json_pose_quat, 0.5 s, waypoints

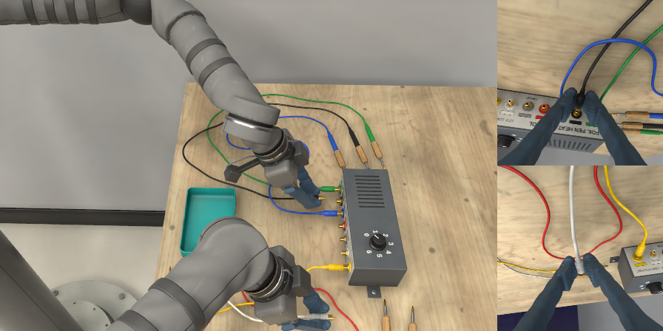R 709 -175 74, 53 0 -85, 0 100 0, 10. L 715 76 46, 48 0 -88, 0 100 0, 10. Camera 605 -450 811, -2 62 -79, 100 2 0
{"right": {"position": [0.709, -0.175, 0.074], "rotation": [0.275, 0.002, 0.961, 0.000], "gripper": 0.010}, "left": {"position": [0.715, 0.076, 0.046], "rotation": [0.247, -0.002, 0.969, 0.000], "gripper": 0.010}}

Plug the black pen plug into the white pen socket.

{"right": {"rotation": [0.274, 0.002, 0.962, -0.001], "gripper": 0.000}, "left": {"position": [0.709, -0.010, 0.066], "rotation": [0.242, -0.002, 0.970, 0.001], "gripper": 0.000}}
